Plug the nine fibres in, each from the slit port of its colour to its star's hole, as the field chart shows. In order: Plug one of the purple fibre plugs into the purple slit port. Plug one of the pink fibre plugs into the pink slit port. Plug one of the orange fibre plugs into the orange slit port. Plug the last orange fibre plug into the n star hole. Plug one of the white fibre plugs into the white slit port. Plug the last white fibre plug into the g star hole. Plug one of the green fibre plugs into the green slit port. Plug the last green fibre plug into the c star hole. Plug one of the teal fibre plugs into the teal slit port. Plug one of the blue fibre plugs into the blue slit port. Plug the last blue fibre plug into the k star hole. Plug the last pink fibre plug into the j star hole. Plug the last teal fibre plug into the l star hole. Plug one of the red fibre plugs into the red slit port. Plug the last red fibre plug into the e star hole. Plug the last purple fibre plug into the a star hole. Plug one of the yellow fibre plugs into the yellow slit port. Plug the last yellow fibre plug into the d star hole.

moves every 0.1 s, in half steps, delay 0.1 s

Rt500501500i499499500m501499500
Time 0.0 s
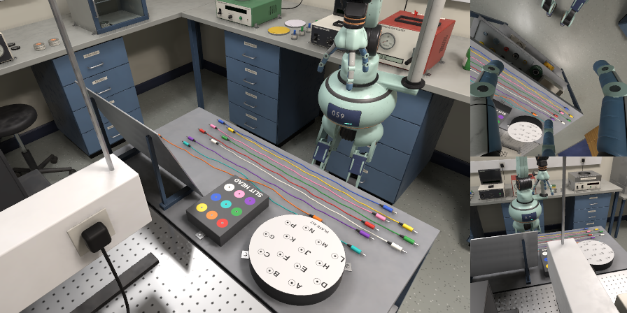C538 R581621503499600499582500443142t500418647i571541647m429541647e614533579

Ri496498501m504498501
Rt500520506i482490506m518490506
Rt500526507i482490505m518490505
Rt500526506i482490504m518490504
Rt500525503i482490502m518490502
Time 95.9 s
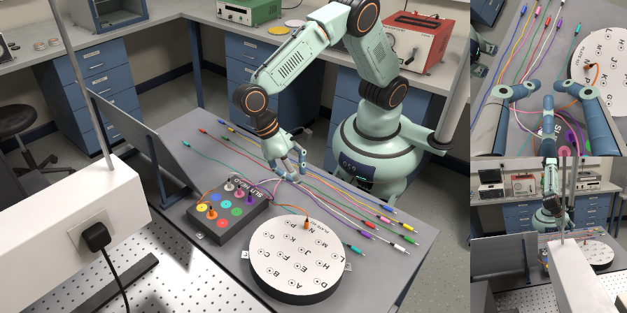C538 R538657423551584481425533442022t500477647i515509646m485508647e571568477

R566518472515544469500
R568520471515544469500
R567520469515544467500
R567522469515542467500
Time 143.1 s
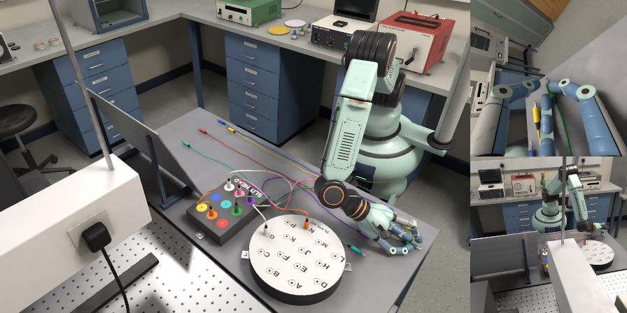C538 R604685389582550472452586517018t500477647i513505645m488506643e578583451

R497484502i507499498m488497499
R487480512499506498500i503499499m490496500
R475478523499516498500i499502502m499501502
R469482529500534500500i497503503m505503503
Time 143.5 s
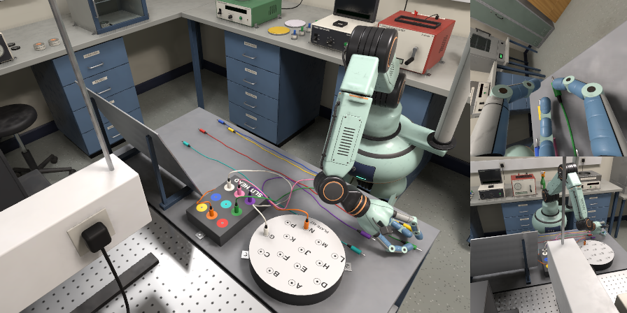C538 R602681390581550469453587518028t500477647i519505644m478505643e578579455

R469486532501546502500i496503502
R472492533500536500500m504501502
R472498530500522500500m503501501
R482500516
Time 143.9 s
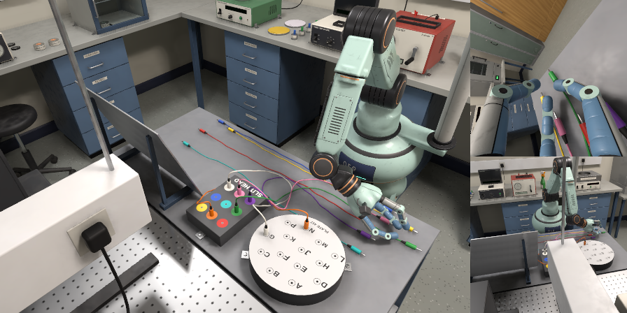C538 R596679397570550448460587529024t500477647i516508646m483508647e577572464

R494500505
hold
hold
R512502486
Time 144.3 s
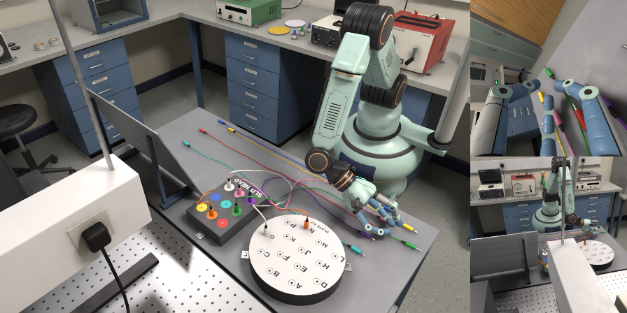C538 R594679398569550447460587530023t500477647i515508646m485509647e577572464

R527504473500502500500
R539508465
R541514465
R530520473
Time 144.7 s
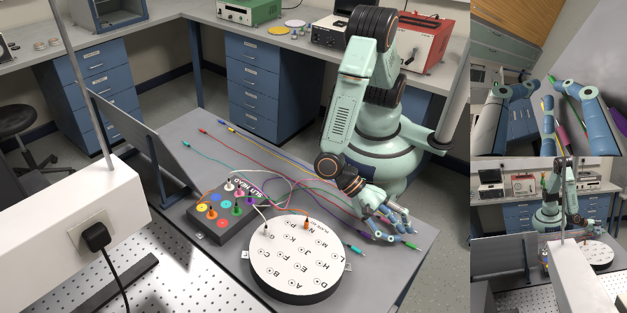C538 R601680391568550447461587531023t500477647i515508646m485509647e580573460

R517524483
R509524491
R505520496
R502512499
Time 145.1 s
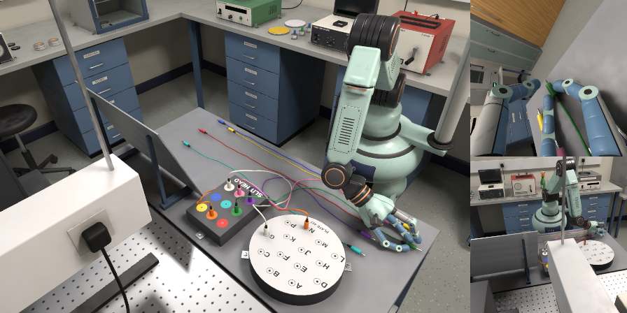C538 R604685389568550447461587531021t500477647i515506646m485506646e580576457

Ri500505502m500504501
R502508499500502500500i500510503m499508501
Ri500514503m499512501
Ri500516502m499515501
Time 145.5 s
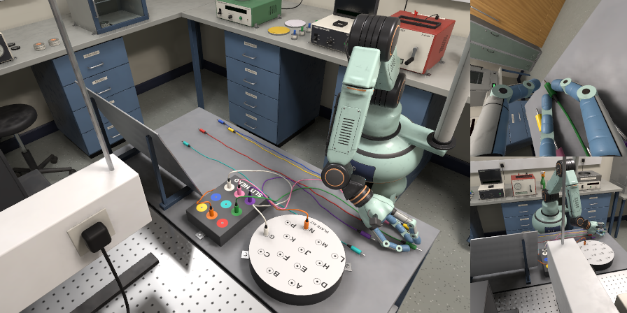C538 R604685389568550446461587531021t500477647i515505647m485506646e580576457

Ri501517502m499517502
R503510500i491506500m509505501
Ri482495491m517495491
hold
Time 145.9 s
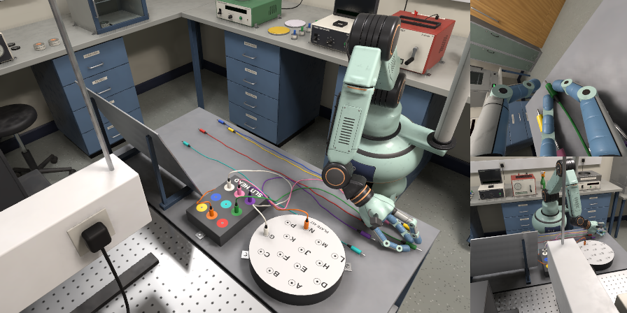C538 R604685389568550446461587531016t500477647i511505646m488505646e580576457

Ri488498493m512498493
Ri488502495m512502495
hold
hold
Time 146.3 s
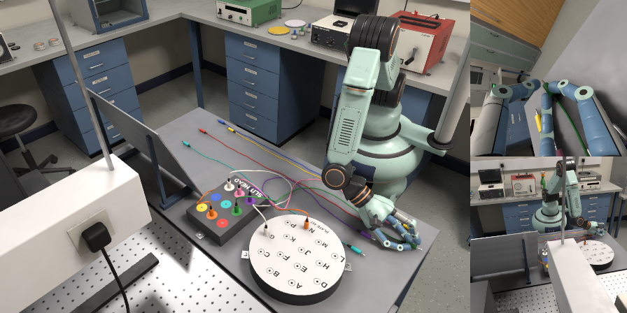C538 R604685389568550446461587531014t500477647i511502645m489503644e580576456

hold
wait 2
Ri484495490m516495490
hold
hold
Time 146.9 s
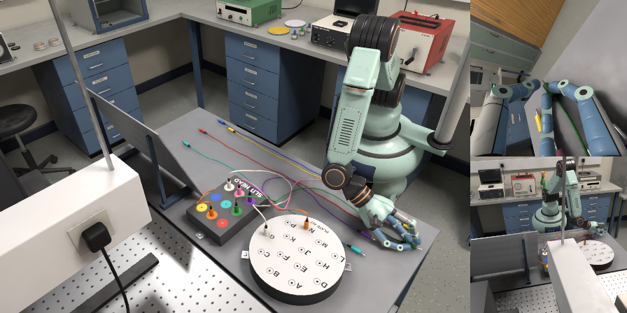C538 R604685389568550446461587531014t500477647i511501644m489502643e580577456

Ri484498492m515498492
Rm515499493
hold
hold
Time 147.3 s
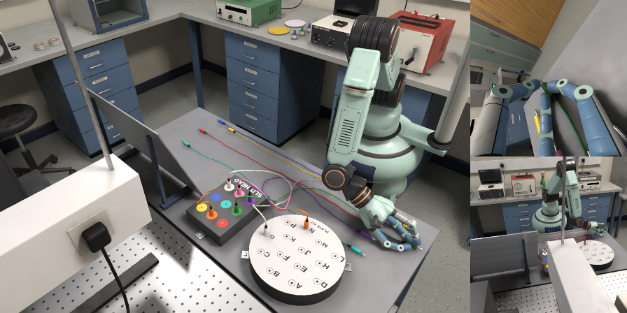C538 R604686389568550446461587531014t500477647i511500644m489500643e580577456

hold
hold
R495486504
R490468507501498502500
R481448508501494509500
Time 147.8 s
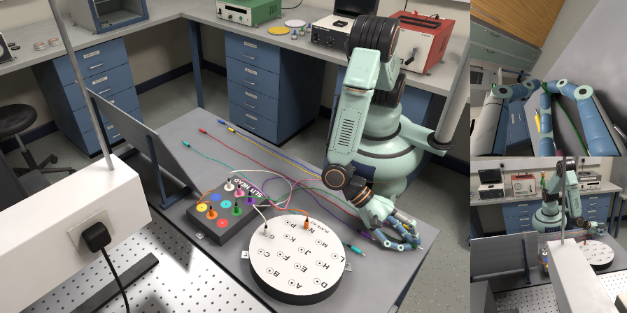C538 R603684389568550446461587531014t500477647i511500644m489500643e580574458

R470436509501490519500
R447430506503484532500
R425432502504480544500
R412444494506478550500
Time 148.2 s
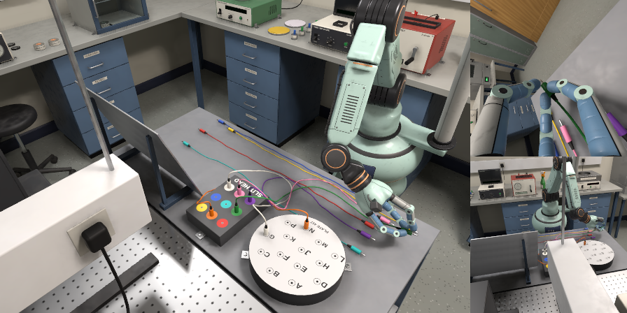C538 R594670391562563453443577528014t500477647i511500644m489500643e586564469

R409456490507476551500
R411466486507476551500
R413472486506476550500
R413474486506476550500
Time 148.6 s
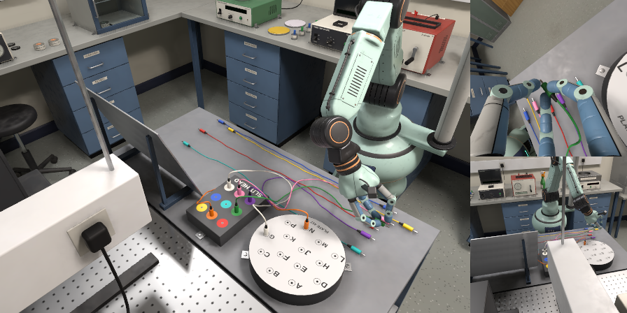C538 R575662390541584465415550519014t500477647i511500644m489500643e588562472

R416476487505476551500
R419478487505476551500
R419478487507478551500
R417480488507478551500
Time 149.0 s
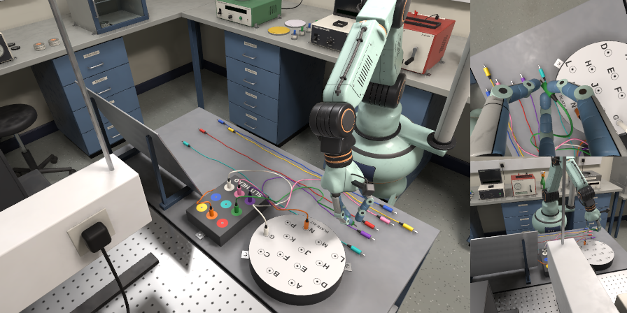C538 R556657388513596474401515504014t500477647i511500644m489500643e589562471

R416480487506476553500
R416480487505476551500
R412480487506476550500
R405488485507476551500
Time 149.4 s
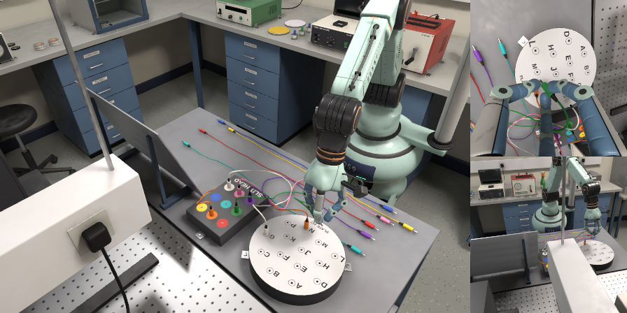C538 R536652385481596477403478487014t500477647i511500644m489500643e589563469

R405502485506478550500
R411524483505478548500
R424544483504480544500
R447556484502486530500
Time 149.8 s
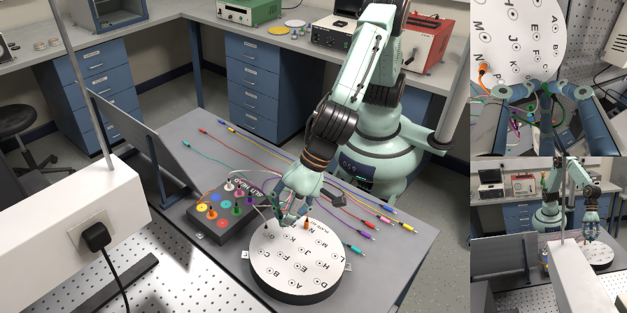C538 R516653382453585476420448471014t500477647i511500644m489500643e585567465

R469558488502492516500
R483548493
R489536495500500503500
R496518498
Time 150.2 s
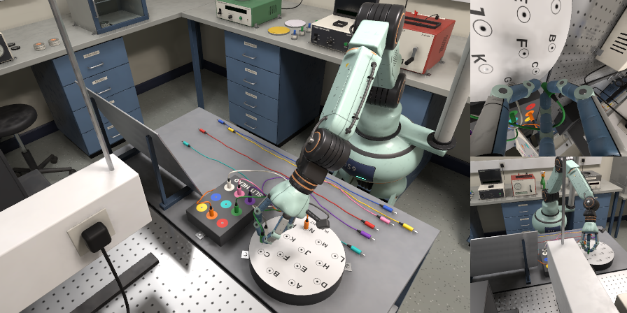C538 R509664379446580475427440466014t500477647i511500644m489500643e582572460

hold
R500502500
hold
hold
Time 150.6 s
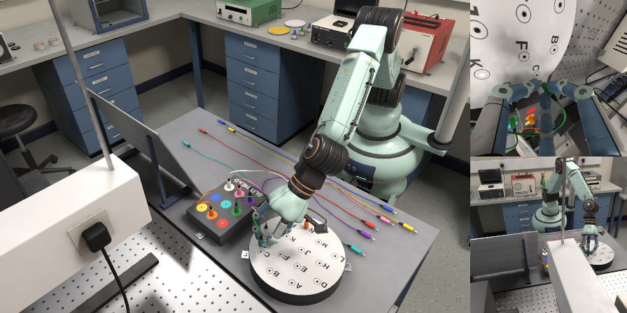C538 R508665379445580475427440467014t500477647i511500644m489500643e582573460

hold
R506508501497500500500
R508514501
R506514501497500500500
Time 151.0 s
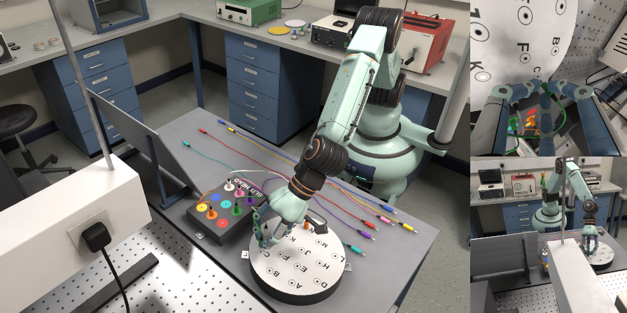C538 R509667379445580474427439468014t500477647i511500644m489500643e582572460

R500510500
R496506501
R494504502
R494506502
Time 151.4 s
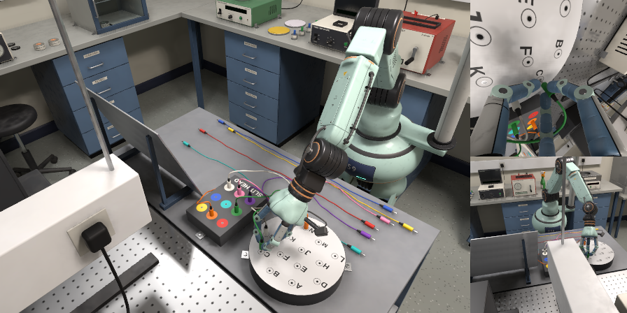C538 R509668380445579473427439468014t500477647i511500644m489500643e581573459

R496506501
R500506500
R503510500
R503512500
